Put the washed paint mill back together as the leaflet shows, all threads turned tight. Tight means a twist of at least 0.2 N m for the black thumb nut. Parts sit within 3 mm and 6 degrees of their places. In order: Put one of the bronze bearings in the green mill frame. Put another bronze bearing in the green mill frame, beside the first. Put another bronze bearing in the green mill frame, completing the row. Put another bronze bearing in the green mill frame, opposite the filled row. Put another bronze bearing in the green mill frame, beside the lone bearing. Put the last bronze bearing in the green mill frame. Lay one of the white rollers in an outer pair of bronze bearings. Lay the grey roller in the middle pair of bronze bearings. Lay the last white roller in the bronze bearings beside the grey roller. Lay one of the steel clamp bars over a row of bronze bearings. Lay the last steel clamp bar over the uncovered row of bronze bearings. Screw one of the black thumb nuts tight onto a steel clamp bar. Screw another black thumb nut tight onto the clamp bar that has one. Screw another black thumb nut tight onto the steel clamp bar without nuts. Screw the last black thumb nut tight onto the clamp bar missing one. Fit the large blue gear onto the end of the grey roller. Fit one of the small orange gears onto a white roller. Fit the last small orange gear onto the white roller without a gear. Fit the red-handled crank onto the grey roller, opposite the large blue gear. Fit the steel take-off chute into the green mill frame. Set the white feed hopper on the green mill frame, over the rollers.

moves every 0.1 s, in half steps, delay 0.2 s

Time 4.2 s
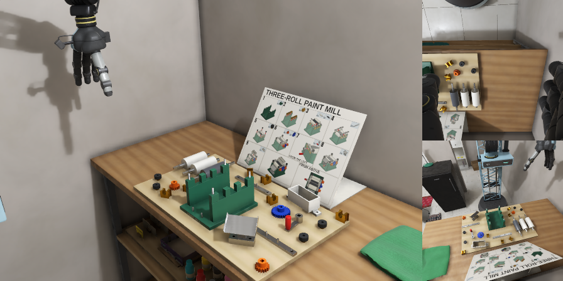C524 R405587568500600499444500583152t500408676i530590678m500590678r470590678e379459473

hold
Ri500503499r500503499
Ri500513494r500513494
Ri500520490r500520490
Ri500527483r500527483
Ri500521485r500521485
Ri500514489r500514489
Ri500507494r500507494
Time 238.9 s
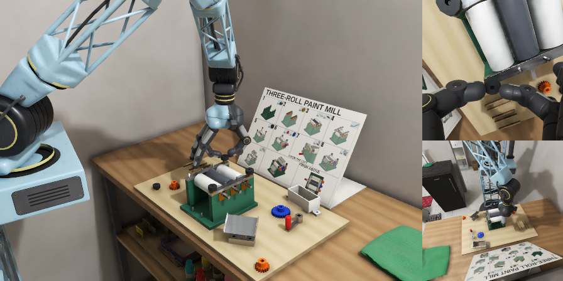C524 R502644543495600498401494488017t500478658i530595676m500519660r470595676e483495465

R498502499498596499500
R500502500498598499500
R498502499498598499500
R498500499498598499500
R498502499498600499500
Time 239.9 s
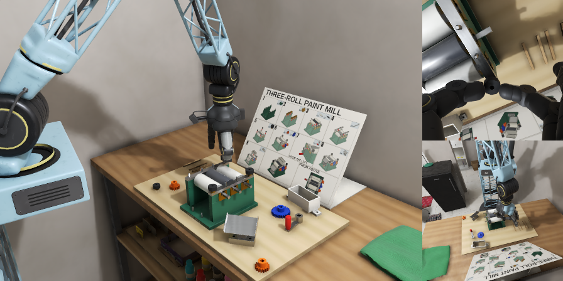C524 R503644543499600502498498600017t500478658i530595676m500519659r470595676e466481486

R498500499499604502500t500508496i500499500m500489495r500499500
R497500500499606502500
R497500500497606500500
R497502500497606500500
R497502500499608502500
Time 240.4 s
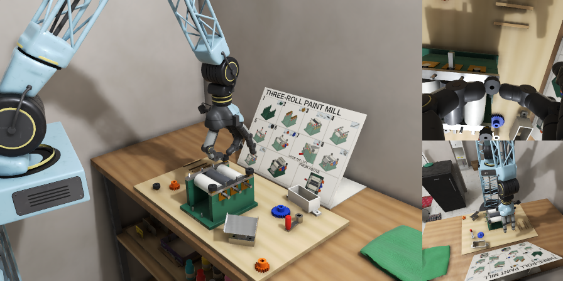C524 R503644543500600501582499557017t500478658i530594676m500519659r470594677e458478498

R498500499499594502500
R497500500499572502500
R497502500500544500500
hold
R499500502500502500500
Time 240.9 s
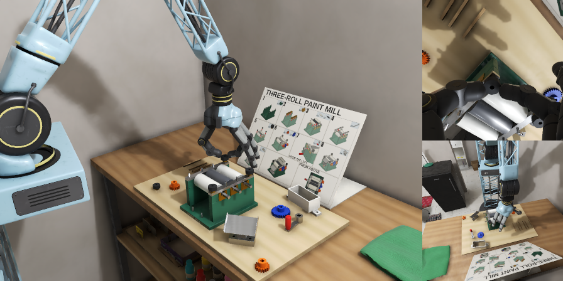C524 R503644543499600500596500471017t500478658i530594676m500519660r470594676e451478509

hold
Rm500490496
Rt500504498m500495498
Rt500499500m500499500
Rm500501500
hold
R498502499t500498500m500501500
Rt500497500m500502500
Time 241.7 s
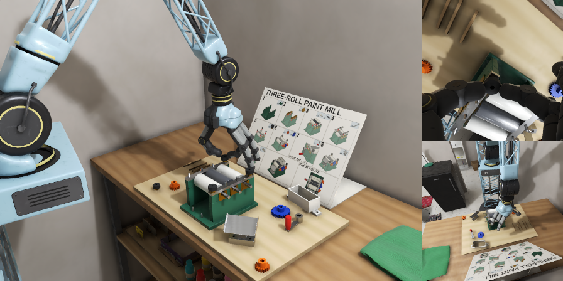C524 R503644543500600500593500464018t500478658i530594676m500520660r470594676e450477510

Rt500496500m500504500
Rm500504500
Ri500510495m500502500r500510495
Ri500517491r500517491
R500500500500490500500i500517490r500517490
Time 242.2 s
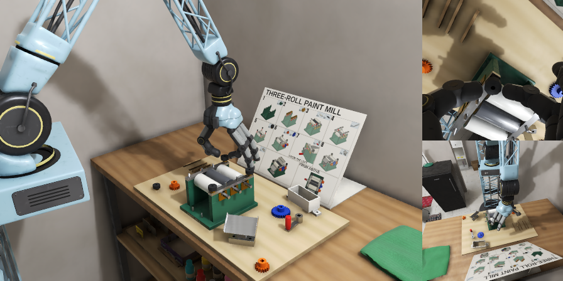C524 R502645543500600500593500464026t500474658i530595676m500524660r470595676e450478510

R500500500500476500500t500501500i500516489r500516489
R500500500498446499500t500501500i500514490r500514489
R499500502500412497500i500510492r500511492
R500500500500394497500i500506495r500507495
R501498498501392498500
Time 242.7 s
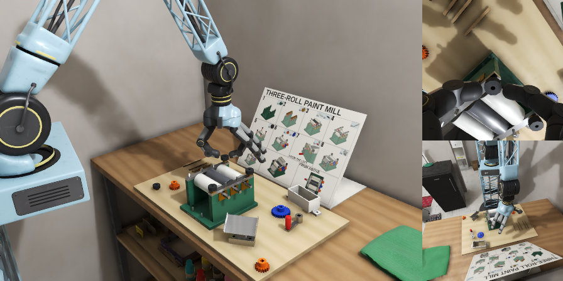C524 R502645543500600499600499494026t500474658i530621660m500524660r470620661e451478508

R500498500501394498500
R500500500503396500500i500505496
R500500500503398500500e540508440
R501500498503400500500i500503497r500500499
R501500498503400500500
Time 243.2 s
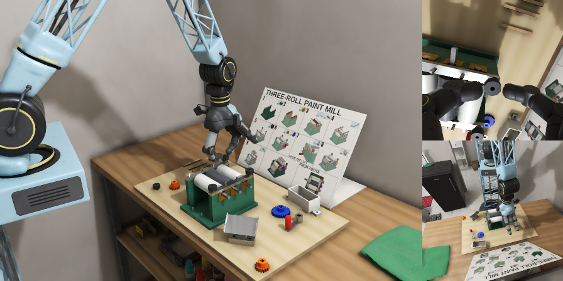C524 R502645543501600502549497587026t500474658i530624658m500524660r470624658e461478493

R501502498503400500500r500502498
R501500498502402501500
R501500498502404501500
R502500501502404501500
R502500501500404500500
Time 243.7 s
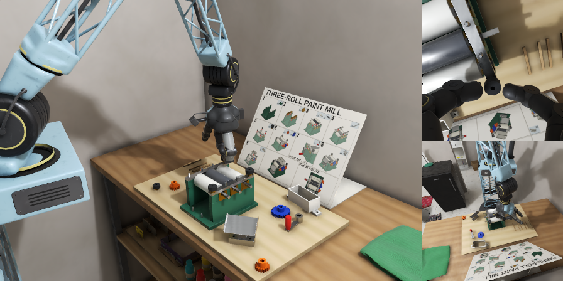C524 R502645543498600504466496594026t500474658i530625657m500524660r470622659e469482481

R500502500500404500500
R499502502499402502500e539538454
R502500501500402500500
R502500501500404500500
R500500500500404500500
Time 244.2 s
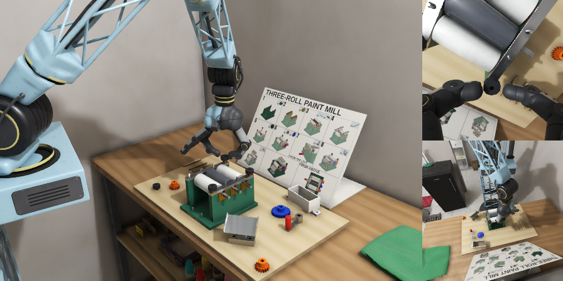C524 R503645543495600501402495519026t500474658i530625657m500524660r470623659e481493466

R499502502500404500500
R500502500500414500500
R498500499500432500500e521528478
R498500499500458500500
R500500500500484500500
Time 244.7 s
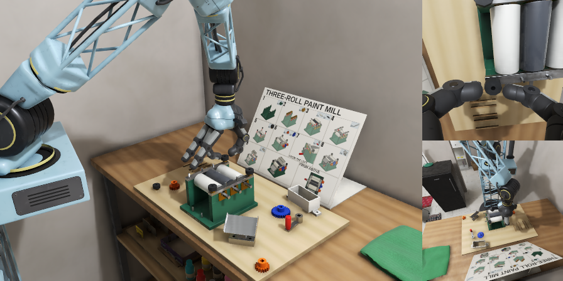C524 R503645543495600497417495445026t500474658i530625657m500524660r470623659e487499460

hold
hold
Rt500500503i500502499m500498501r500502498
Rt500502502
Rt500502502
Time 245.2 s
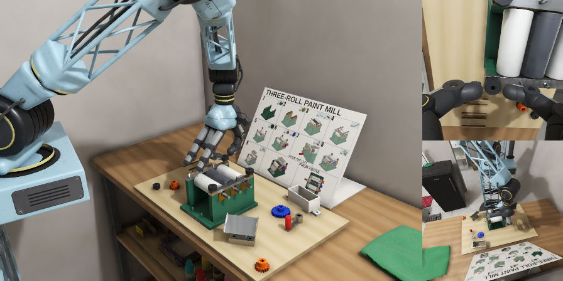C524 R503645543496600497424494435025t500474658i530626656m500523660r470623659e488502458

Rt500502502i500501499m500498501r500502499
Rt500502502
Rt500502502m500498501
Rt500503501r500502498
Rt500503501m500498501r500503497
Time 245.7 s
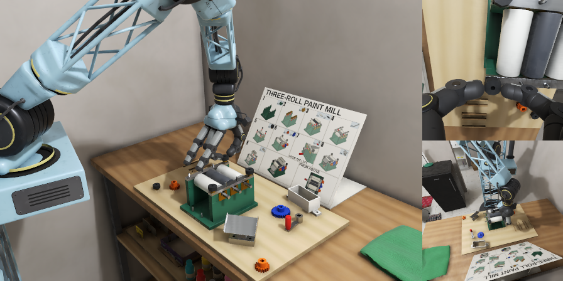C524 R503645543496600497424494435021t500477662i530627655m500521662r470623658e488502458

Rt500503501r500502498
Rt500503501
Rt500503501m500498501
Rt500504500
Rt500505499
R498504499500502500500
R498504499500514500500
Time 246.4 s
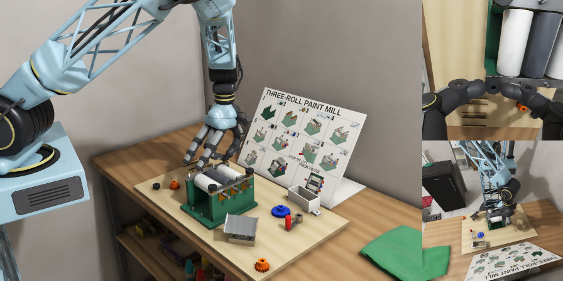C524 R503644543496600497424495435018t500479664i530627655m500521664r470626656e488502458

R498504499500534500500
R498504499500562500500
R498504499500584500500
R497504498499594502500t500500499m500498501
R497504498500596500500r500500501
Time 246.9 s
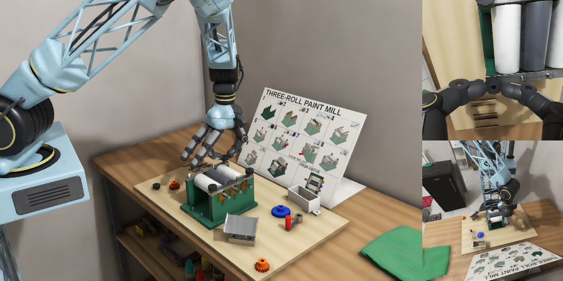C524 R503644543495600498410495457018t500480664i530627655m500521664r470626656e486499460

R498504499500596500500i500501499
R498502499500598500500m500498501
R498504499500600500500t500503499r500501499e470472535
R498504499500600500500t500505499r500502499
R500502500500600500500
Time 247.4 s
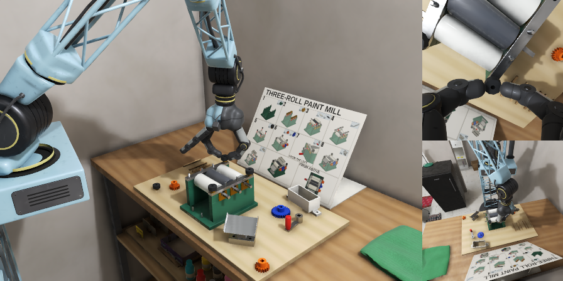C524 R503644543495600502415495552019t500478663i530627655m500520664r470625657e477488471

R499502502500600500500
R497504500500600500500
R499504502500598500500t500501500i500501499
R499504502500598500500t500502499
R499504502500600500500t500503499
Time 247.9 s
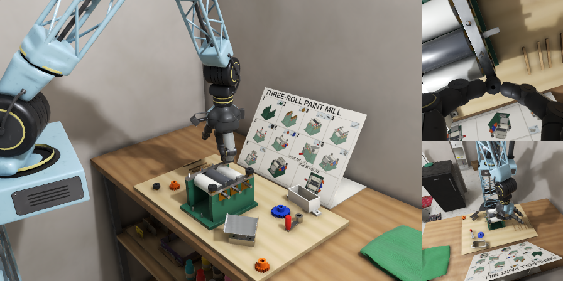C524 R503644543499600505493495600018t500479664i530627655m500521665r470626655e467481483

R499504502498602499500t500504499i500501499
R499504502498604499500t500505499
R498502503500604500500t500505498i500501499
R500504503500604500500
R500504503498604499500
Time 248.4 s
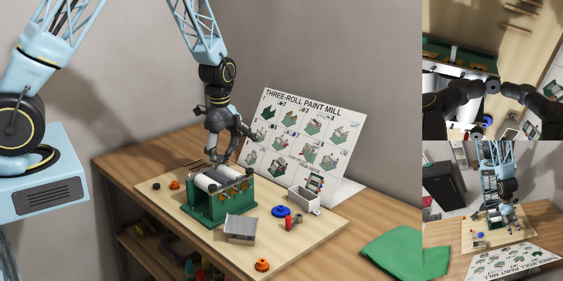C524 R502644543503600504571495571018t500479664i530628654m500521665r470626655e458477495

R500504503498604499500
R502504501500606500500
R503504502500608500500e472508554
R503504502497608500500
R502504501497610500500
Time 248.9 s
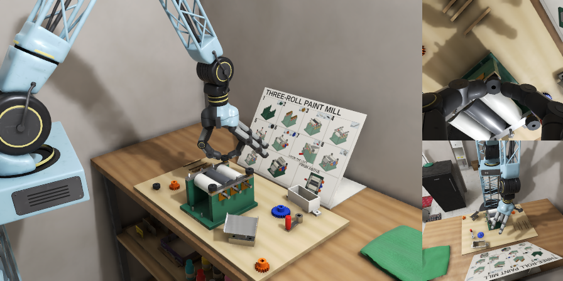C524 R502644543504600499598496480018t500479663i530628653m500521665r470626655e448477510

R502504501500610500500
R503504500500610500500
R501504498500608500500
R501504498498608499500
R501504498498610499500e480520542
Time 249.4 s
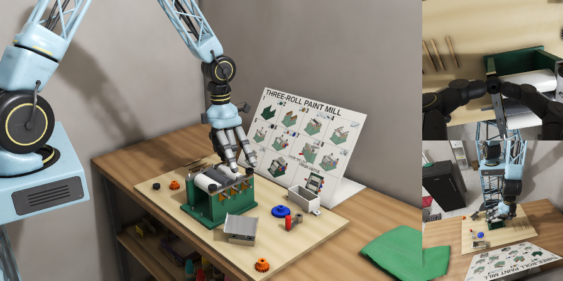C524 R503644543500600495523496403018t500479663i530628653m500521665r470626655e439480527

R501504498500610500500
R501504498500610500500
R500504497499610502500
R500504497499608502500
R500504497500590500500
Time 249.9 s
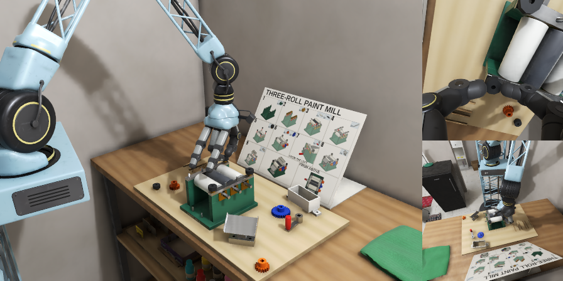C524 R503644543497600496435495424018t500479663i530628653m500521665r470626655e435484535

R497504498500568500500e476524542
R498504499500538500500
R497504500500514500500
hold
hold
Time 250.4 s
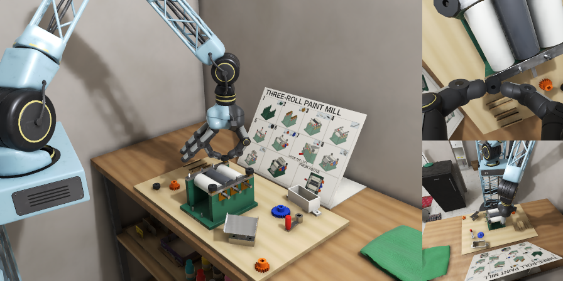C524 R503644543494600499401494487018t500479663i530628653m500521665r470626655e429489545

Rt500500501i500501499e494508513
Rt500501500m500499500e489512519
Rt500500499i500500501m500501500e487512518
R498504499500498500500t500500499
R498504499500484500500t500499499e497504505
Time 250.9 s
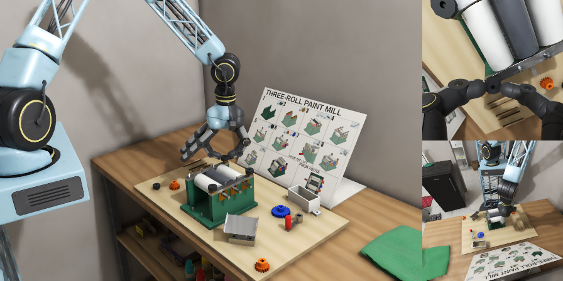C524 R503644543494600500401494487019t500478664i530629653m500521665r470626655e428490547

R498504499500466500500t500499500m500502500
R497502500500436500500t500498500m500503500
R499502502500410500500t500495499m500505499
R500500500500398500500t500494496i500498502m500503497r500499501
R499498502500396500500t500496495m500501496
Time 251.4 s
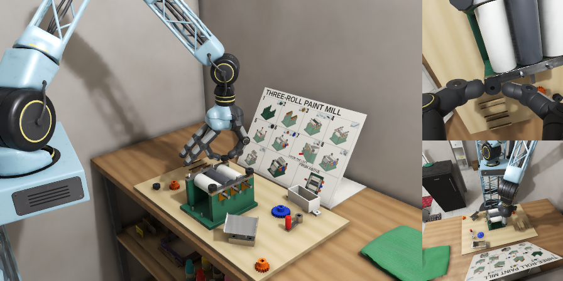C524 R503645543494600498408494461023t500476663i530628654m500523665r470626655e428490546

R499498502501396498500t500500497i500498503m500499497
R500500500501394498500m500498498r500499501
R500500500500394500500t500502499
R500498500500394500500
R500498500500394500500
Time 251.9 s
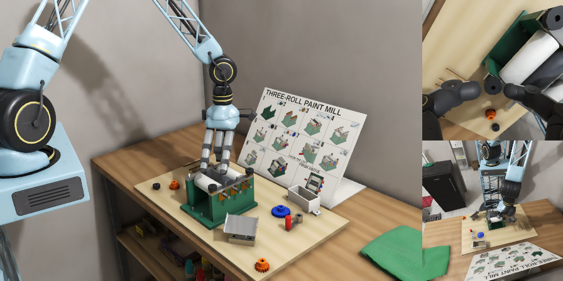C524 R502645543499600495483495402029t500473659i530626655m500525661r470625656e434484536

R498498499500394500500t500501500
R498500499500394500500
R500500500500392500500
R501500498502392501500
R501498498502394501500
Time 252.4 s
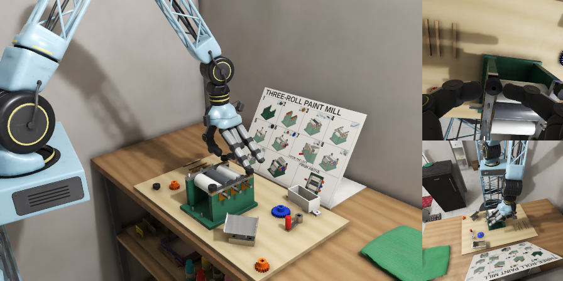C524 R502645543503600496575495434027t500474658i530625657m500524660r470625657e440479524

R500498497502394501500
R498500499500396500500
R501500498500398500500
R501500498502398501500
R501500498502398501500
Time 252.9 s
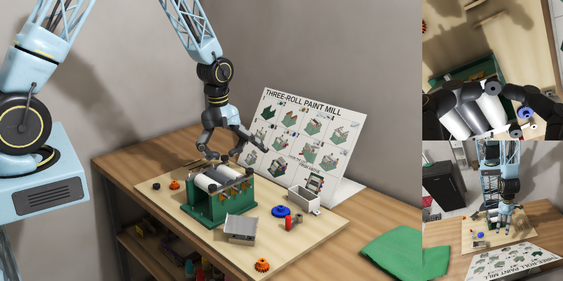C524 R502645543505600501592495539026t500474658i530625657m500524660r470625657e451477506

R501500498500400503500
R500500500499400502500
R501502498500398500500
R501502498502398501500
R501500498502398501500
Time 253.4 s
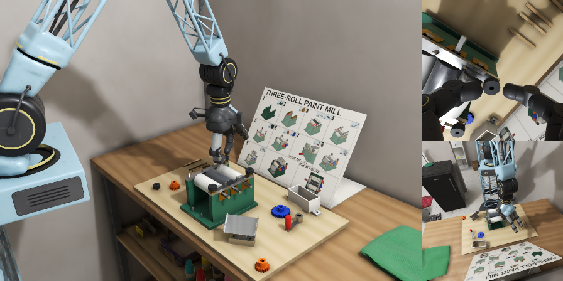C524 R502645543501600504528496596026t500474658i530625657m500524660r470625657e460478494

R501500498500398500500
R502500501500398500500
R500500503499400502500
R500500500500400503500
R500502500502400501500
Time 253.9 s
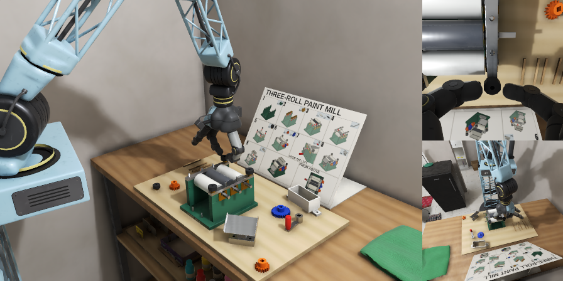C524 R502645543497600503435495576026t500474658i530625657m500524660r470625657e470483480

R500502500500402500500e537532458
R500500500500402500500
R500500500500402500500
R500500500500410500500
R499500502500428500500
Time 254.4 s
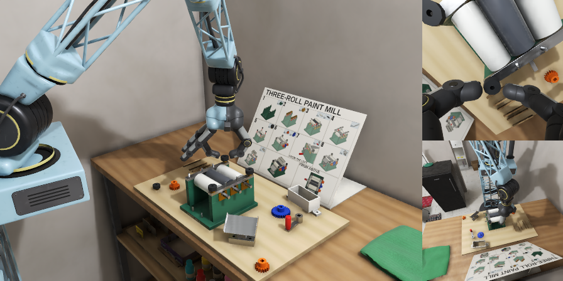C524 R502645543494600499401494491026t500474658i530625657m500524660r470625657e480492468

R499502502500450500500
R500502500500476500500
R500500500
hold
hold
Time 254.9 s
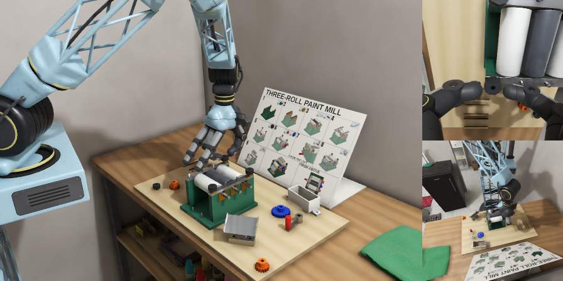C524 R503645543496600496422494437026t500474658i530625657m500524660r470625657e485497464

Rt500502502i500501499m500498501r500502499
R500500500500500500500
Rt500502502
Rt500502502m500498501r500501499
Rt500502502
Rt500502502m500498501
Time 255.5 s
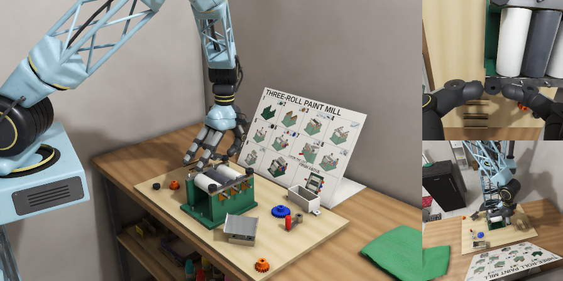C524 R503645543496600496422494437022t500476661i530624658m500522661r470626656e485497464

Rt500503501
Rt500503501m500498501
Rt500503501
Rt500503501
Rt500504500m500498501
Rt500505499
R498502499500502500500
R498504499500516500500
R498504499500534500500
R498504499500562500500
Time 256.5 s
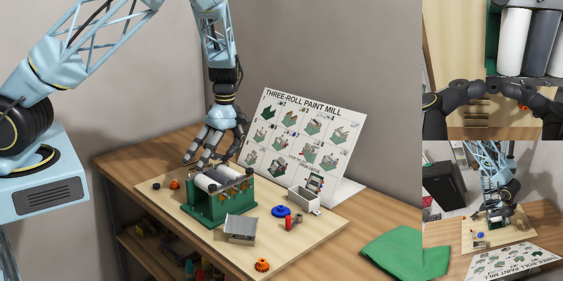C524 R503644543496600497422494438018t500479664i530624658m500522664r470627655e484497464

R498504499500586500500
R497502498500598500500
R497502498500600500500
R497504498500600500500
R497504500500602500500
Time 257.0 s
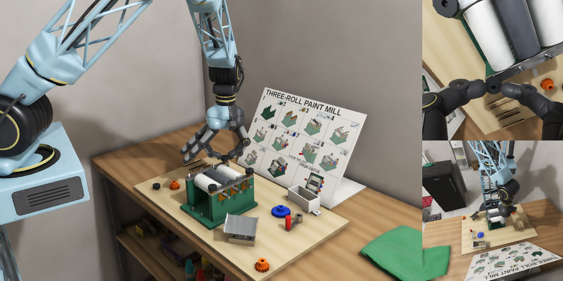C524 R503644543495600500400495495018t500480664i530624658m500522664r470627655e479491469

R497502500500602500500
R497502500500602500500t500501499r500501499
R497502500500604500500
R496504502500604500500t500500499
R496502502500602500500t500501499r500501499
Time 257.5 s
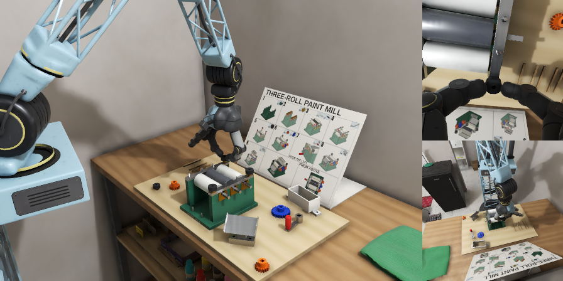C524 R503645543497600504439495579019t500479664i530624658m500522664r470627655e470483480

R499502502500604500500t500503499
R499502502500604500500
R499502502500602500500
R499502502498602499500
R499502502498604499500
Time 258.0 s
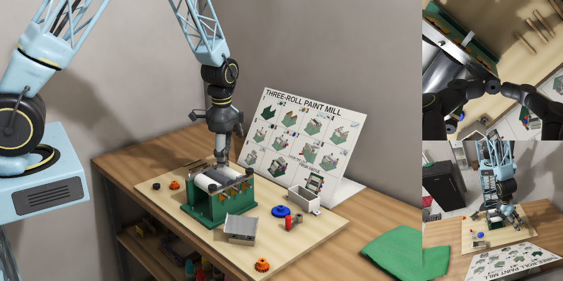C524 R503645543501600505532495595019t500478663i530624658m500521664r470628654e460478493

R499502504498608499500
R500502503500608500500
R500502503500608500500
R500502503498608499500
R500502503498608499500
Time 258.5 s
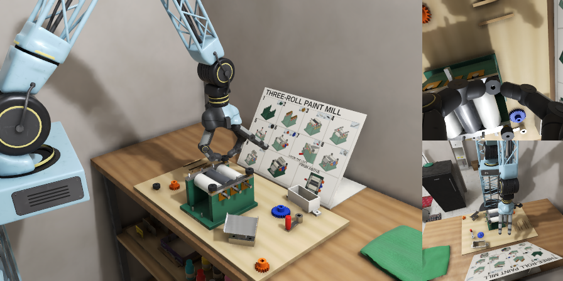C524 R502645543504600501597496525019t500478663i530624658m500521664r470628654e450477509

R502502501498608499500e469512554
R502502501498608499500
R502502501500608500500r500501499
R502502501500608500500
R503502500498608499500
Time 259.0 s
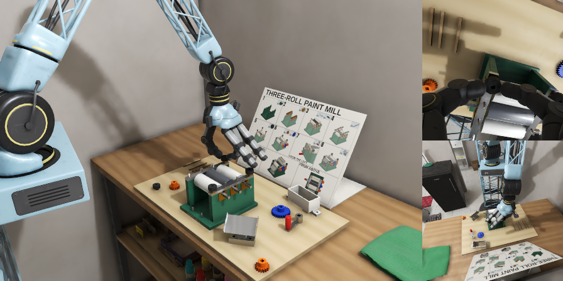C524 R502645543503600496572495431019t500478663i530624658m500521664r470628654e441479523

R503502500498608499500r500501499
R503502500500608500500
R501502498500608500500m500498500
R501504498500608500500
R501502498500608500500
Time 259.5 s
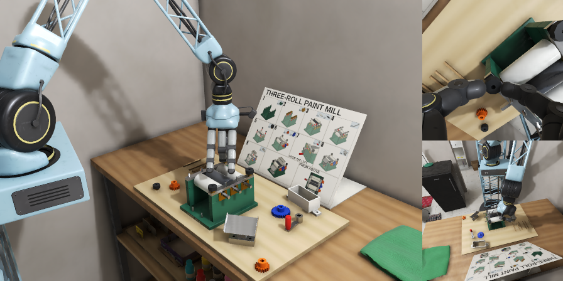C524 R503645543498600495478495402019t500479663i530624658m500521664r470629653e434484536

R501502498499606502500
R498502499499592502500
R498504499500572500500
R500502497500548500500
R498502499500522500500
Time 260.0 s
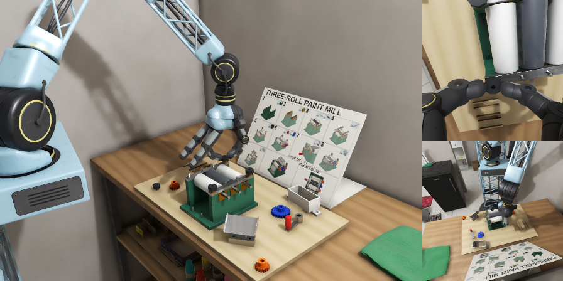C524 R503645543494600498407494463019t500479663i530624658m500521665r470629653e428491547

hold
hold
Rt500502499i500501499
Rt500501500m500499500
Rt500499500i500501500m500501500
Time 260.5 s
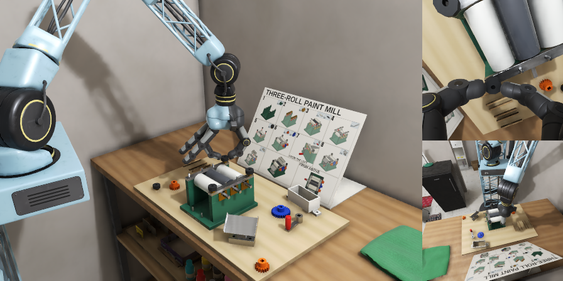C524 R503645543494600499401494484019t500479663i530624658m500521665r470629653e427492548

R498502499500498500500
R498502499500484500500t500499500m500501500
R500502500500466500500t500499500m500502500
R500502500500436500500t500496500m500504500
R499500502500408500500t500493498m500505498r500499501
R499498502500396500500t500494496m500502497r500497503
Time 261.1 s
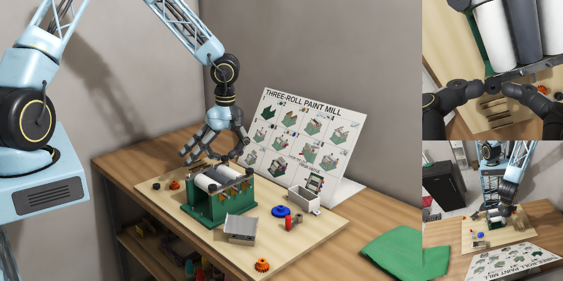C524 R503645543495600498406494466023t500477663i530624657m500523665r470629653e428491547

R500498500500396500500t500499496m500500497r500497503
R500500500500396500500t500502497m500498498
R500500500500396500500r500498502
R498498499500396500500t500502499m500499499
R498498499500396500500m500499499
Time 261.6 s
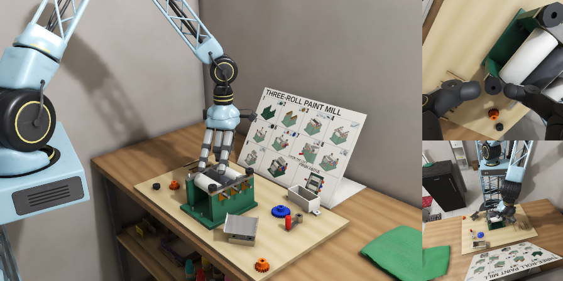C524 R503645543498600494477494403029t500473659i530624657m500525661r470626656e433485538

R500500500500398500500
R500500500502398501500
R498500499502396501500
R500498497502396501500
R500498500500396500500
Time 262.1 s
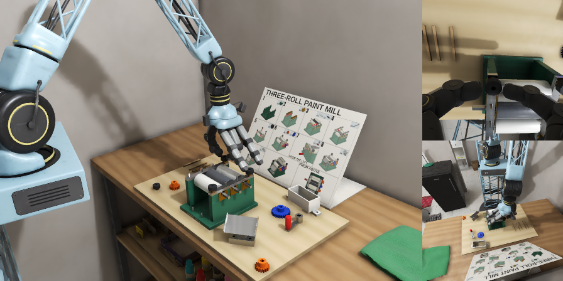C524 R503645543503600495569495428026t500474658i530624657m500524660r470625657e439480526

R500498500500396500500
R500500500502398501500
R500500497502398501500
R501500498502396501500
R500500497502396501500
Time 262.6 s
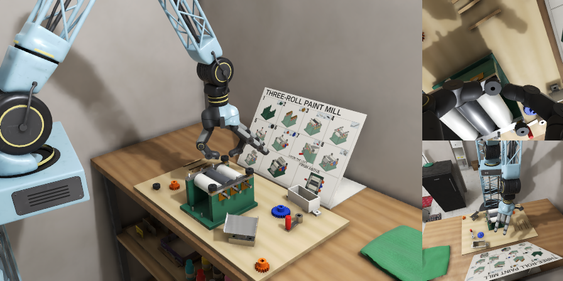C524 R503645543505600501596495529026t500474658i530624657m500524660r470625657e449477509

R501500498502398501500
R501500498500398500500
R501500498500396500500
R500502500500396503500
R501500498500396503500
